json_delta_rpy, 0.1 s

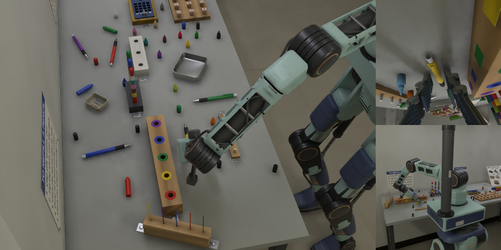R 612 24 804, -6 -71 -71, 100 -9 0, 26. Base. Camera 832 887 1921, -16 -63 -76, -97 24 0

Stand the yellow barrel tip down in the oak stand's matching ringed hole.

{"arm": {"position": {"x": 0.1, "y": 0.1, "z": -0.4}, "grip": 0.00}}
